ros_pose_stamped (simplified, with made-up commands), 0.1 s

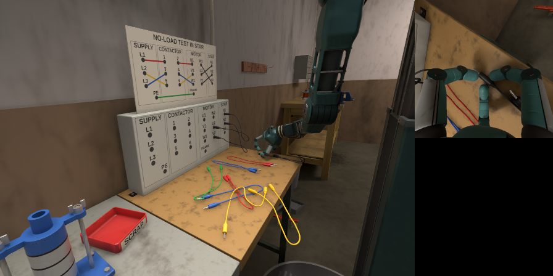R 374 -294 9, 53 -3 -85, -85 4 -53, 24, tips 0 -20 136, 18 10 137, -18 10 136. Base. Camera 45 667 381, 55 -79 -27, -82 -57 -4
pose: {position: {x: 0.3743, y: -0.2943, z: 0.0094}, orientation: {x: -0.664, y: 0.696, z: -0.199, w: 0.187}}
gripper: {position: 0.0243}
thumb: {thumb_x: 0.0000, thumb_y: -0.0199, thumb_z: 0.1364}
index: {index_x: 0.0176, index_y: 0.0102, index_z: 0.1366}
middle: {middle_x: -0.0182, middle_y: 0.0105, middle_z: 0.1364}
base: {forward: 0.0000, left: 0.0000, turn_left: 0.000}

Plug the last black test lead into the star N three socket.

pose: {position: {x: 0.3740, y: -0.2943, z: 0.0033}, orientation: {x: -0.664, y: 0.696, z: -0.199, w: 0.187}}
gripper: {position: 0.0157}
thumb: {thumb_x: 0.0000, thumb_y: -0.0158, thumb_z: 0.1364}
index: {index_x: 0.0137, index_y: 0.0072, index_z: 0.1366}
middle: {middle_x: -0.0141, middle_y: 0.0084, middle_z: 0.1364}
base: {forward: -0.0001, left: 0.0000, turn_left: 0.000}
